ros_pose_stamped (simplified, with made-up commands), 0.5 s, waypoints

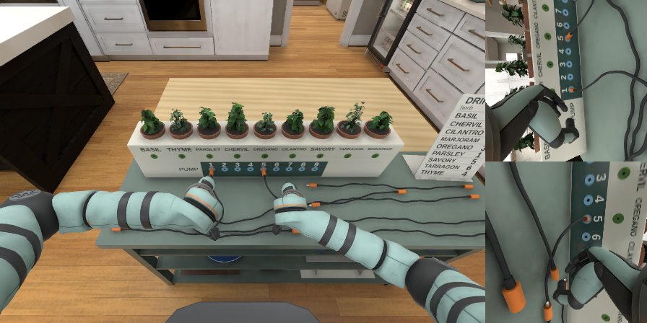R 480 -182 807, 20 -61 -77, 95 31 0, 8, tips 14 24 91, 15 54 91, 5 36 62. L 444 133 897, 29 57 -77, -89 45 0, 8, tips 14 -25 90, 15 -54 91, 5 -37 62. Base. Head 0 45. Camera 117 0 1411, 65 0 -76, 0 -100 0
right_pose: {position: {x: 0.4800, y: -0.1823, z: 0.8073}, orientation: {x: 0.551, y: 0.761, z: -0.200, w: 0.278}}
right_gripper: {position: 0.0084}
right_thumb: {thumb_x: 0.0144, thumb_y: 0.0244, thumb_z: 0.0907}
right_index: {index_x: 0.0147, index_y: 0.0544, index_z: 0.0915}
right_middle: {middle_x: 0.0053, middle_y: 0.0364, middle_z: 0.0624}
left_pose: {position: {x: 0.4436, y: 0.1333, z: 0.8967}, orientation: {x: -0.494, y: 0.799, z: 0.180, w: 0.290}}
left_gripper: {position: 0.0079}
left_thumb: {thumb_x: 0.0143, thumb_y: -0.0249, thumb_z: 0.0900}
left_index: {index_x: 0.0150, index_y: -0.0538, index_z: 0.0914}
left_middle: {middle_x: 0.0054, middle_y: -0.0368, middle_z: 0.0619}
base: {forward: 0.0000, left: 0.0000, turn_left: 0.000}
head: {pan: 0.000, tilt: 0.778}

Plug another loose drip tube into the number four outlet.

right_pose: {position: {x: 0.4839, y: -0.1813, z: 0.7892}, orientation: {x: 0.521, y: 0.782, z: -0.189, w: 0.286}}
right_thumb: {thumb_x: 0.0142, thumb_y: 0.0245, thumb_z: 0.0905}
right_index: {index_x: 0.0147, index_y: 0.0546, index_z: 0.0915}
right_middle: {middle_x: 0.0053, middle_y: 0.0365, middle_z: 0.0630}
left_pose: {position: {x: 0.4436, y: 0.1334, z: 0.8967}, orientation: {x: -0.494, y: 0.799, z: 0.180, w: 0.290}}
left_thumb: {thumb_x: 0.0143, thumb_y: -0.0248, thumb_z: 0.0900}
left_index: {index_x: 0.0150, index_y: -0.0530, index_z: 0.0914}
left_middle: {middle_x: 0.0054, middle_y: -0.0369, middle_z: 0.0619}
